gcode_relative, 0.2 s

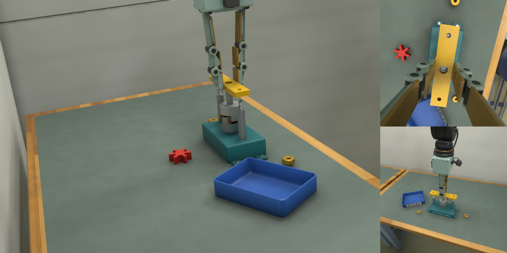R 779 -69 182, 1 0 -100, -100 0 -1, 35. Camera 1197 1045 510, -25 -90 -35, -95 30 -10

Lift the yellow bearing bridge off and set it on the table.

G91 G1 X-12.1 Y-19.1 Z11.9 A0.0 B0.0 C0.0 S25.9
